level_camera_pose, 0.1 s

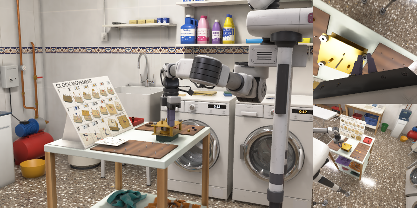R 62 321 1494, 0 100 0, 29 0 -96, 14. Base. Camera 403, 0 16 99, 100 0 0
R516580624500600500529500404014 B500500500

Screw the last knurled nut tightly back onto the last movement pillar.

R516581624500600500475500403000
